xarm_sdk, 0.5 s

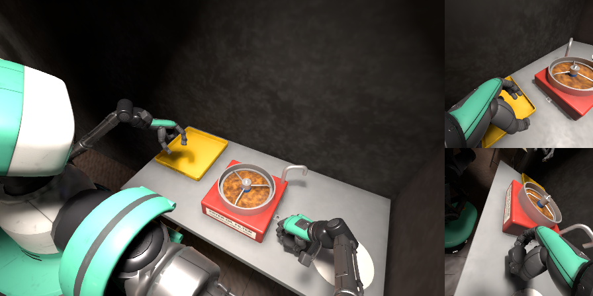R 347 -426 65, -1 0 -100, 41 91 0, 38, tips 15 21 124, 24 72 125, 6 74 126, -11 43 56, -22 42 50. L 430 61 205, -12 -40 -91, -97 26 1, 52, tips 15 -13 124, 24 -80 125, 6 -80 125, -10 -40 66, -22 -39 60. Base. Camera -40 -416 804, 63 37 -69, 48 -87 -2
right.set_servo_cartesian([346.8, -426.4, 65.3, -180.0, -0.5, 155.6])
right.set_gripper_position(333)
right.move_thumb(15.4, 20.6, 124.2)
right.move_index(24.0, 71.9, 125.3)
right.move_middle(6.0, 74.4, 125.8)
right.move_ring(-10.5, 43.4, 55.7)
right.move_little(-21.9, 42.2, 50.4)
left.set_servo_cartesian([430.1, 61.1, 205.4, 179.3, -24.3, -104.7])
left.set_gripper_position(458)
left.move_thumb(15.1, -13.4, 124.3)
left.move_index(23.6, -80.0, 125.3)
left.move_middle(5.9, -80.1, 125.3)
left.move_ring(-9.8, -40.0, 65.9)
left.move_little(-21.5, -38.8, 59.8)
base.move(0.0, 0.0, 0.0)

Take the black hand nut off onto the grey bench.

right.set_servo_cartesian([345.6, -430.6, 21.0, -180.1, -0.1, 150.6])
right.set_gripper_position(201)
right.move_thumb(17.4, 49.6, 116.2)
right.move_index(21.4, 58.5, 122.1)
right.move_middle(6.0, 58.4, 120.7)
right.move_ring(-10.7, 43.5, 55.5)
right.move_little(-22.1, 42.1, 50.1)
left.set_servo_cartesian([438.8, -54.9, 201.4, 179.7, -22.0, -102.8])
left.set_gripper_position(461)
left.move_thumb(15.2, -13.1, 124.3)
left.move_index(23.7, -79.3, 125.2)
left.move_middle(5.8, -80.3, 125.4)
left.move_ring(-10.7, -40.1, 66.1)
left.move_little(-21.3, -38.8, 59.9)
base.move(-0.1, 0.0, 0.0)
